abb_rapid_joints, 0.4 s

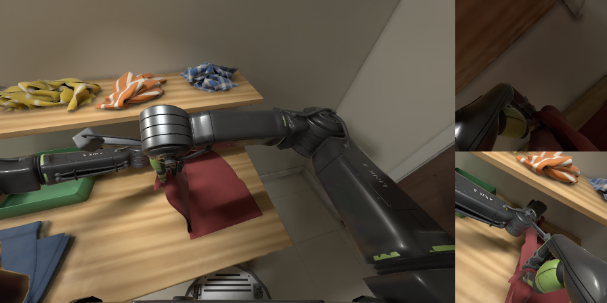R joints 91 -2 -76 108 -118 92 -85, 340 173 272, -15 21 -97, 95 29 -9, 0, tips 14 35 125, 22 49 125, 4 50 127, -12 48 122, -27 49 109. L joints 86 55 -111 103 -3 -54 103, 623 284 156, 57 10 -81, -81 -5 -58, 0, tips 14 -39 125, 21 -55 127, 4 -54 126, -12 -47 122, -28 -49 109. Torso joints 394. Base. Head 0 46. Camera 104 3 604, 69 0 -72, 0 -100 0
T_ROB_R: MoveAbsJ [90.5,-2.4,-76.1,108.4,-118.3,92.2,-84.5], vmax, fine, tool0;
T_ROB_R: g_MoveTo 0.0;
T_ROB_R: Set_thumb [14.1,35.0,124.8];
T_ROB_R: Set_index [21.6,48.6,125.1];
T_ROB_R: Set_middle [4.3,50.0,126.6];
T_ROB_R: Set_ring [-12.5,47.7,122.2];
T_ROB_R: Set_little [-27.2,49.2,109.4];
T_ROB_L: MoveAbsJ [86.1,55.0,-110.7,103.4,-2.7,-53.5,102.5], vmax, fine, tool0;
T_ROB_L: g_MoveTo 0.4;
T_ROB_L: Set_thumb [14.5,-38.8,125.0];
T_ROB_L: Set_index [20.6,-54.6,126.5];
T_ROB_L: Set_middle [3.6,-53.8,126.0];
T_ROB_L: Set_ring [-12.4,-46.9,121.9];
T_ROB_L: Set_little [-27.5,-48.8,109.4];
Set_torso [393.8];
Set_base [0.0,0.0,0.0];
Set_head [-0.1,45.8];

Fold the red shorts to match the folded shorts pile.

T_ROB_R: MoveAbsJ [90.6,-2.4,-76.1,108.3,-118.2,92.3,-84.5], vmax, fine, tool0;
T_ROB_R: Set_thumb [20.1,73.7,105.2];
T_ROB_R: Set_index [18.7,27.8,114.2];
T_ROB_R: Set_middle [4.7,37.2,119.6];
T_ROB_R: Set_ring [-12.3,48.0,122.0];
T_ROB_R: Set_little [-27.1,49.9,109.4];
T_ROB_L: MoveAbsJ [86.1,55.0,-110.7,103.3,-3.0,-53.5,102.6], vmax, fine, tool0;
T_ROB_L: g_MoveTo 0.0;
T_ROB_L: Set_thumb [20.4,-77.2,104.4];
T_ROB_L: Set_index [19.3,-31.6,116.2];
T_ROB_L: Set_middle [4.6,-42.3,119.8];
T_ROB_L: Set_ring [-12.4,-47.6,121.9];
T_ROB_L: Set_little [-27.5,-49.6,109.4];
Set_base [-0.1,0.2,0.0];
